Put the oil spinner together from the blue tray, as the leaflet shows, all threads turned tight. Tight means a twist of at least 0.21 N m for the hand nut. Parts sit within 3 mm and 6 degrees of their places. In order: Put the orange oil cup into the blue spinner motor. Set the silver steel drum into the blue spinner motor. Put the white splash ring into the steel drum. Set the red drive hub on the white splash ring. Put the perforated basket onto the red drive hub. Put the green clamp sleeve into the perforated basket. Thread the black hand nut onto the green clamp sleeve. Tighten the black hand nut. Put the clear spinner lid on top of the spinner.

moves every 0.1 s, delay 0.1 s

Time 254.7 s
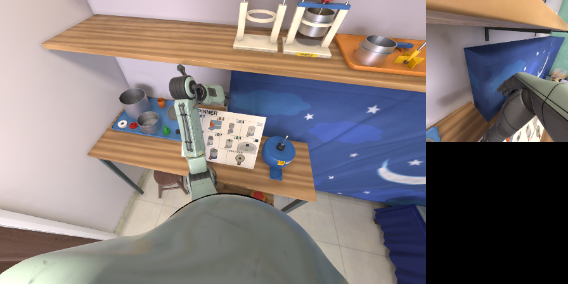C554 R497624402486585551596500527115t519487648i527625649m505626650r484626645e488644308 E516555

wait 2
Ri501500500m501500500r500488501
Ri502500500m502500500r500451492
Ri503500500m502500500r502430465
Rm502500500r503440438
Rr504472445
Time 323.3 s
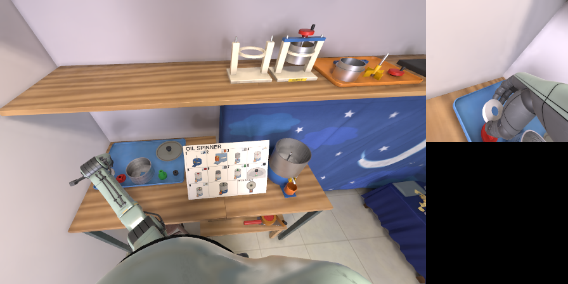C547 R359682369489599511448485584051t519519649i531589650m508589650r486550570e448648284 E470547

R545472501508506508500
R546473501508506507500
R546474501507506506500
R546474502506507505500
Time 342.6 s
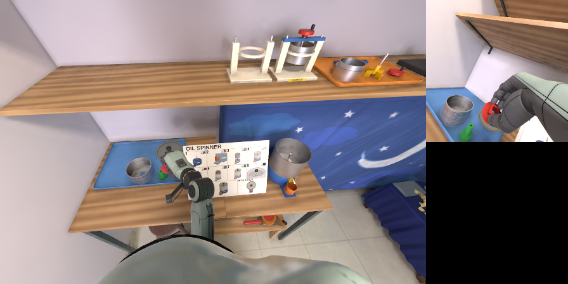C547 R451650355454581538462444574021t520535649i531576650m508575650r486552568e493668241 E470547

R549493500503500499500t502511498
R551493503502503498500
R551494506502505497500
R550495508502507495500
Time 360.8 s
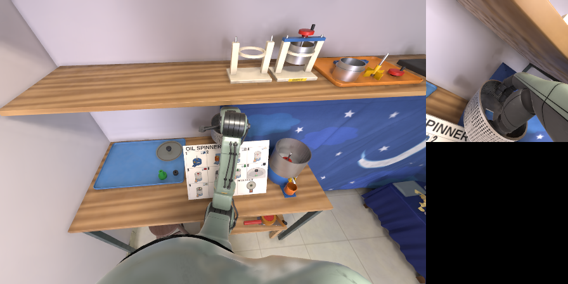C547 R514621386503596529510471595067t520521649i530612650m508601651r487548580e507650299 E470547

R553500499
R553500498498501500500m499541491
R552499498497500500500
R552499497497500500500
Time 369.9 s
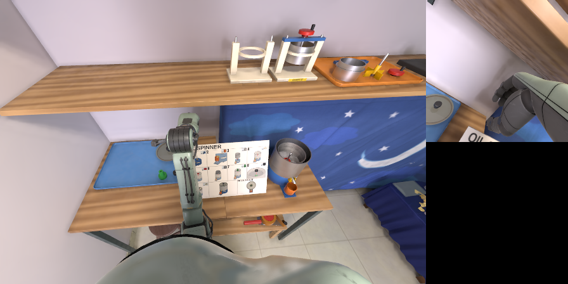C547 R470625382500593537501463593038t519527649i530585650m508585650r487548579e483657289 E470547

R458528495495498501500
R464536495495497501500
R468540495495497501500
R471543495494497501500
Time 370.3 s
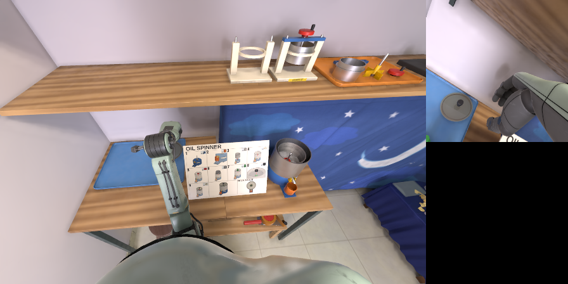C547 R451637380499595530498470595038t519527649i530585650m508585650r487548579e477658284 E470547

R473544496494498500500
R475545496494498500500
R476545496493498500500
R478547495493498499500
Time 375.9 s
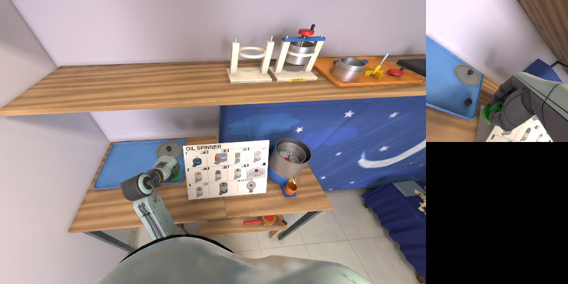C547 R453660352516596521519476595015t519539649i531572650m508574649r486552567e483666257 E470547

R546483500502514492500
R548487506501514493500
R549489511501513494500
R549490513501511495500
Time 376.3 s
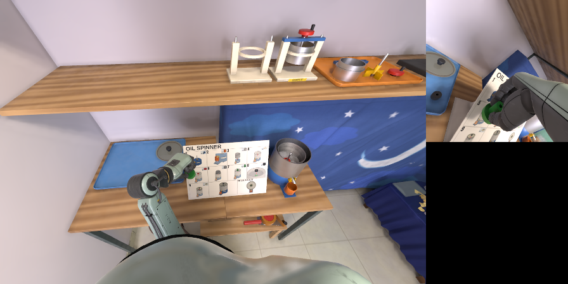C547 R474652350530594519536471589015t519539649i531572650m508574649r486552567e483666259 E470547

R549491514500509496500
R549491514500508497500
R550490513501507498500
R551489512501506499500
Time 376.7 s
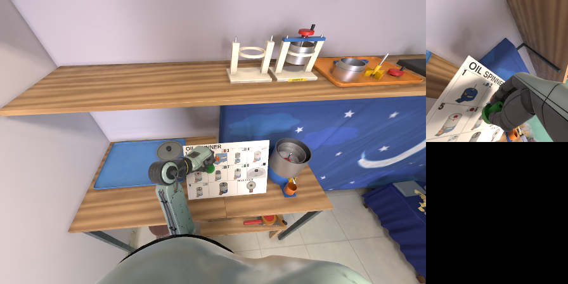C547 R493648355536592515546469583015t519539649i531572650m508574649r486552567e485665264 E470547

R551489511501505499500
R551489511501503500500
R551490511502501501500
R552490510502500502500
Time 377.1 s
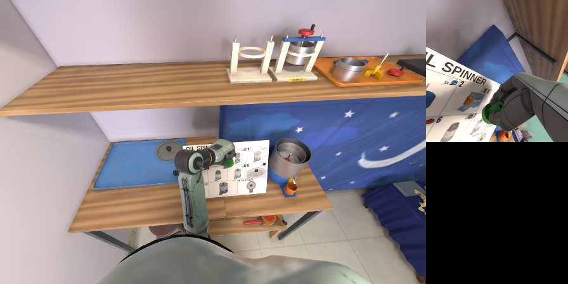C547 R518643360537592512552468579015t519539649i531572650m508574649r486552567e490664271 E470547

R552490509502499503500
R552490509503499504500
R552490509503498504500
R552490509502498505500
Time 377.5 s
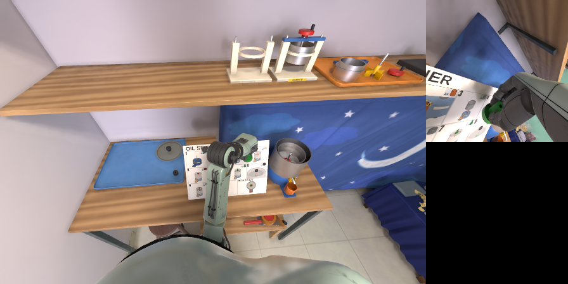C547 R540639364532594515553469579015t519539649i531572650m508574649r486552567e499662277 E470547

R553490509501499505500
R553491509500499505500
R552492510499499506500
R552495511497499506500
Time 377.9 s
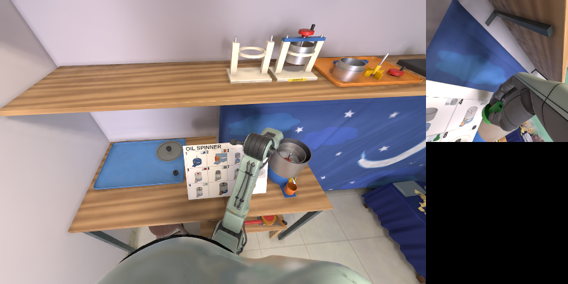C547 R562635368524596517554473580015t519539649i531572650m508574649r486552567e514657285 E470547

R552498513497500506500
R551505515496500507500
R548512516496500507500
R540517515496501506500
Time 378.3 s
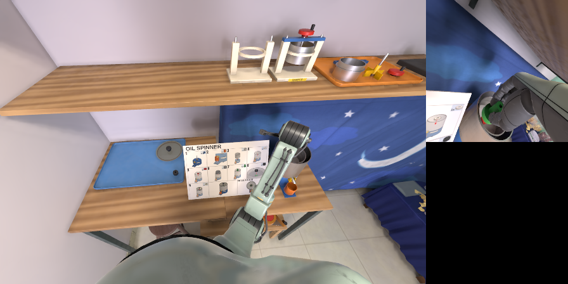C547 R585635374513599511555483582015t519539649i531572650m508574649r486552567e530647293 E470547

R530520512497501505500
R519517508498500503500
R510511505499500501500
R504505503
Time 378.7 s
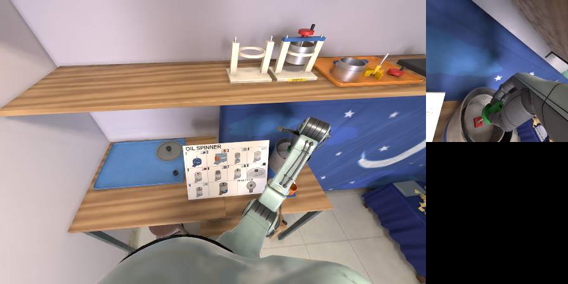C547 R598643378504600506557493582015t519539649i531572650m508574649r486552567e538640296 E470547

hold
hold
hold
hold
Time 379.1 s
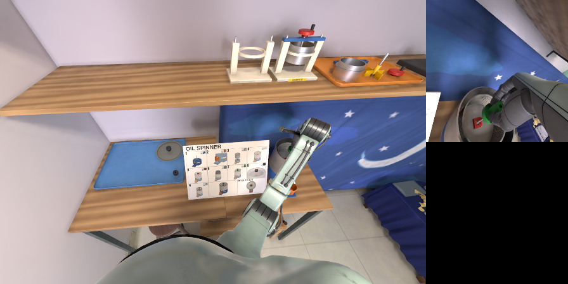C547 R599644379504600506557493582015t519539649i531572650m508574649r486552567e539640296 E470547

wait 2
R499503499
R499505499501500501500
R500506500
R500506500
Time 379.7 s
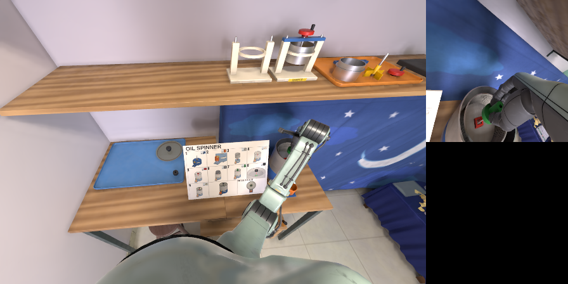C547 R599645379504600506557493582015t519539649i531572650m508574649r486552567e538641295 E470547

R500507500
R500507500
R500507499
R500507499
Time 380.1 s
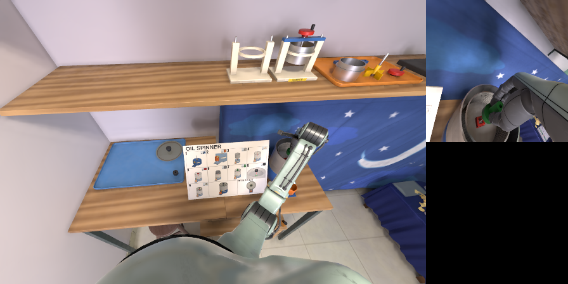C547 R599648379503600507557493582015t519539649i531572650m508574649r486552567e537642294 E470547

R500506500
R500504500
R499502500
hold
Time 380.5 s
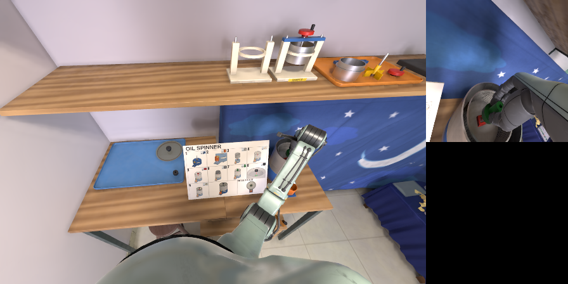C547 R599651379503600506557493582015t519539649i531572650m508574649r486552567e537643294 E470547

R500500500
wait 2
R500504500t503511497i498493498
R500510500
R500517500
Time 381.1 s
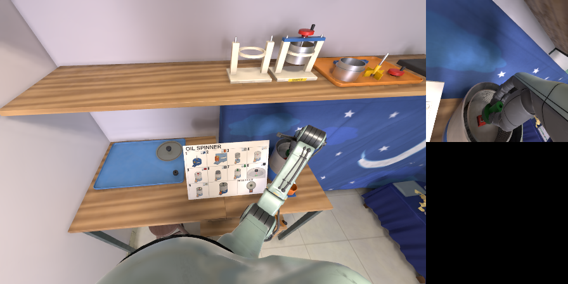C547 R599651379504600507557493582015t519539649i531572650m508574649r486552567e536643293 E470547

R499521499
R499521499
R500517500
R500512500
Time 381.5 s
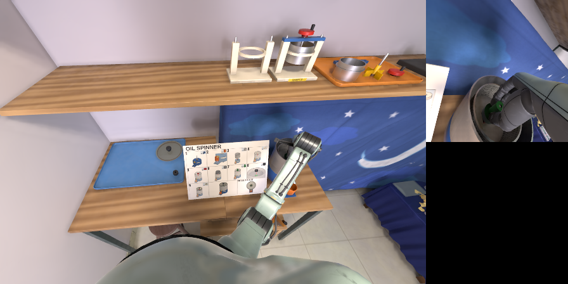C547 R599660379503600506557493582015t520539649i530572650m508574649r486552567e534646291 E470547

R500507500
R500503500
hold
hold
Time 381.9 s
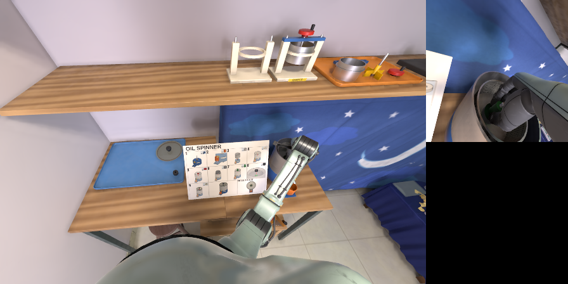C547 R599664379504600507557493582015t520539649i530572650m508574649r486552567e533647290 E470547

Rt501505499i500496499m500498499
R500501500500501500500t500499500i500499500m500499500
Ri500501500m500501500
hold
R499501500500499500500t501500500i500502500m500502500
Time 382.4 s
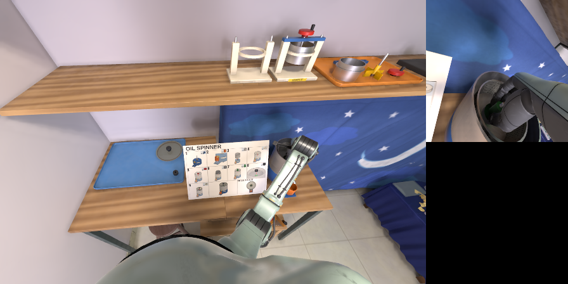C547 R599664379504600507558493581018t519537649i531573650m508575649r486552567e533647290 E470547

Rt500499500m500502500
Rt500495500i500505500m500505500r500500501
Rt500494500i500507500m500506500r500498505
Rt500496500m500504501r500499506
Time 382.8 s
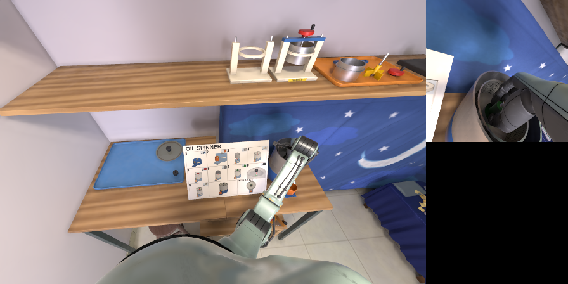C547 R599664379504600507557493582022t520535649i531575650m508577649r486552568e533647290 E470547

Rr500499506
R500496500r500499506
R500489500t500496500i500504500m500503500r500498505
R500479500t500493500i500507500m500506500r500498504
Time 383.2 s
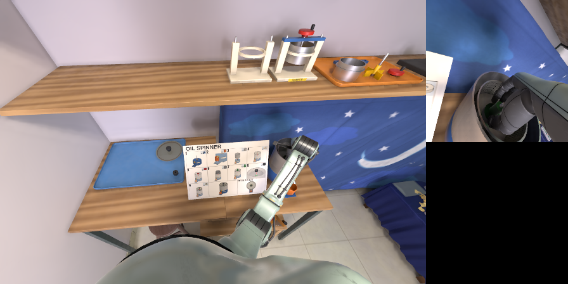C547 R599663379504600507557493582031t519531649i531581650m508581650r487550576e533647290 E470547

R500468500
R497463498500500499500
R491465496501500498500r500500501
R481471493504500496500
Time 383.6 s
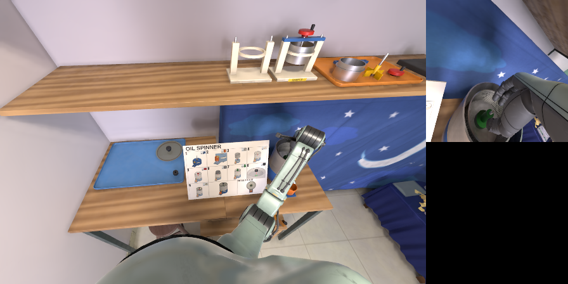C547 R598649379505600507557491582044t519525649i531588651m508587650r487548579e536644293 E470547

R469474489507500493500
R459479484508500491500
R453487482509500490500
R449495483509500490500
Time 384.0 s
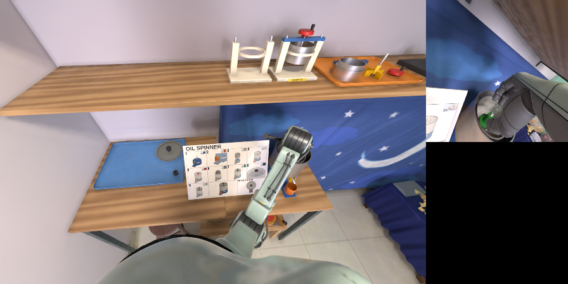C547 R584638374517597518555475580044t519525649i531588651m508587650r487548580e528650289 E470547

R448502485508500490500
R448506487507501490500
R447509489507501490500
R448510490506501491500
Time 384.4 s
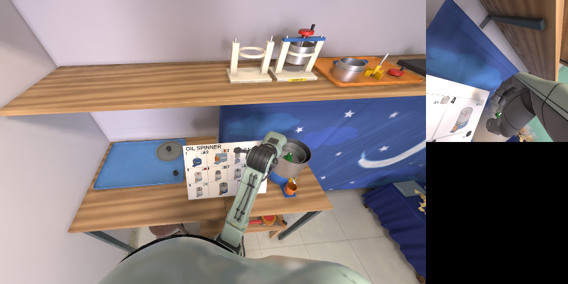C547 R562639368532590530550457575044t519525649i531588651m508587650r487548580e509662275 E470547

R450511491505502492500
R451511492504502493500
R451511492503501494500
R451510492502500495500
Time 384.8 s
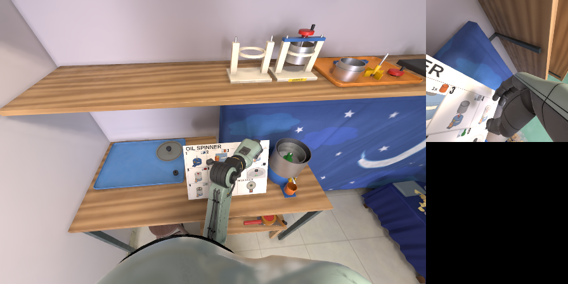C547 R540643364544583535546445570044t519525649i531588651m508587650r487548580e495667257 E470547

R451510492502499496500
R450510491501498497500
R450510491500496498500
R450509490499495500500
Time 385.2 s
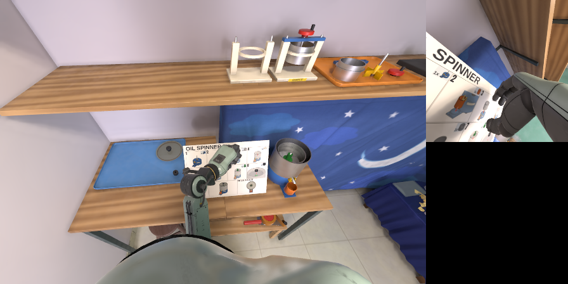C547 R518646360549578539541440569044t519525649i531588650m508587650r487548580e493668246 E470547

R450509490498494501500
R451508490498494501500
R451508489497493502500
R451508489496491503500
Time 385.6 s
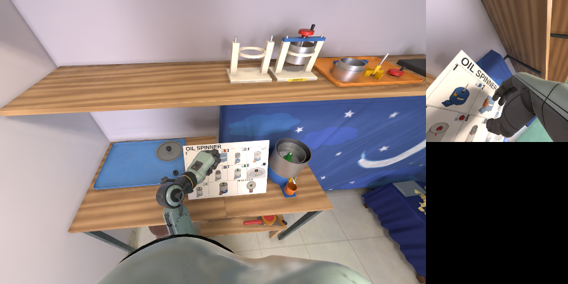C547 R496650356546578542535441573044t519525649i531588651m508587650r487548580e494668242 E470547

R451508489496490503500
R452509490495489504500
R452511492494488505500
R452513495493487505500
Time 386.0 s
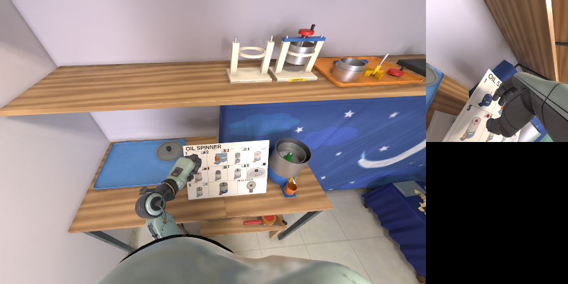C547 R474653351536583544526446580044t519525649i531588651m508587650r487548580e494668242 E470547

R454516503491486506500
R459521511489486507500
R466526520487487506500
R473528527486488506500
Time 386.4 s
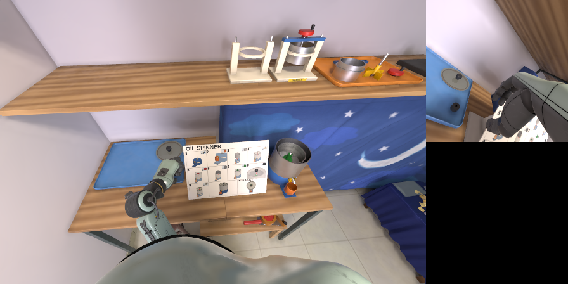C547 R455662353521590538512459591044t519525649i531588651m508587650r487548580e491668246 E470547

R480530532486489507500
R486532535486490507500
R492534536485491506500
R496535535485492506500
